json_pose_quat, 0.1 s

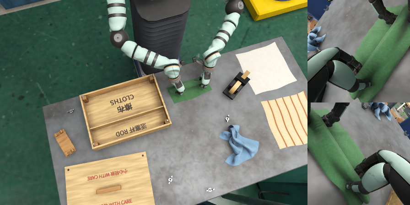R 551 -69 868, -17 0 -98, 95 26 -17, 17, tips 15 21 105, 17 52 106, 4 49 106. L 552 71 868, -18 0 -98, -95 25 17, 16, tips 14 -21 105, 17 -52 106, 3 -48 106. Base. Camera 958 -358 2091, -29 10 -95, 31 95 1
{"right": {"position": [0.551, -0.069, 0.868], "rotation": [0.070, -0.607, -0.790, 0.053], "gripper": 0.017, "thumb": [0.015, 0.021, 0.105], "index": [0.017, 0.052, 0.106], "middle": [0.004, 0.049, 0.106]}, "left": {"position": [0.552, 0.071, 0.868], "rotation": [0.071, 0.609, -0.788, -0.053], "gripper": 0.016, "thumb": [0.014, -0.021, 0.105], "index": [0.017, -0.052, 0.106], "middle": [0.003, -0.048, 0.106]}, "base": [0.000, 0.000, 0.000]}

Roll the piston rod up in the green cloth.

{"right": {"position": [0.544, -0.068, 0.868], "rotation": [0.070, -0.607, -0.790, 0.054], "gripper": 0.003, "thumb": [0.015, 0.043, 0.099], "index": [0.017, 0.038, 0.101], "middle": [0.004, 0.042, 0.103]}, "left": {"position": [0.545, 0.071, 0.868], "rotation": [0.072, 0.608, -0.789, -0.054], "gripper": 0.002, "thumb": [0.015, -0.041, 0.099], "index": [0.017, -0.038, 0.101], "middle": [0.004, -0.041, 0.103]}}
